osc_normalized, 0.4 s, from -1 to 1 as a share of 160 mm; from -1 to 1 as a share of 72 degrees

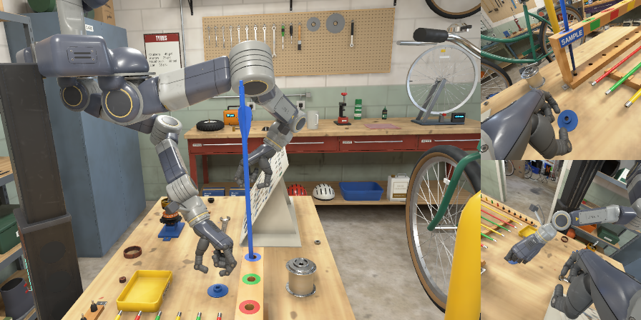R 374 -310 1057, -17 -19 -97, -73 68 0, 10, tips 18 30 106, 18 65 108, 6 44 74, -10 40 66, -22 39 59. L 182 -373 895, -27 -17 -95, -53 85 0, 17, tips 17 -24 106, 17 -69 108, 6 -44 75, -10 -40 66, -21 -39 60. Base. Camera -221 -1005 1393, 60 76 -26, 78 -63 -3

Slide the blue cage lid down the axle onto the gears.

[0.000, 0.000, 0.000, 0.000, 0.000, 0.000, 0.80, 0.000, 0.000, 0.000, 0.000, 0.000, 0.000, 0.000, 0.000, 0.000, 0.000, 0.000, 0.000, 0.000, 0.000, 0.000, -0.007, -0.042, -0.053, 0.000, 0.000, 0.000, 0.64, 0.000, 0.000, 0.000, 0.000, 0.000, 0.000, 0.000, 0.000, 0.000, 0.000, 0.000, 0.000, 0.000, 0.000, 0.000, 0.000, 0.000, 0.000]
